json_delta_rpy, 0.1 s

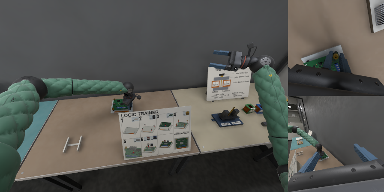R 793 -370 477, 46 89 -7, 87 -43 23, 110. L 798 144 40, 0 0 -100, -90 44 0, 22. Base. Camera 148 1 766, 74 3 -68, 4 -100 0

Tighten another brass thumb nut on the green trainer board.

{"left": {"position": {"x": 0.5, "y": -0.1, "z": 0.0}, "rotation": {"roll": 0.0, "pitch": 0.1, "yaw": 11.8}}}
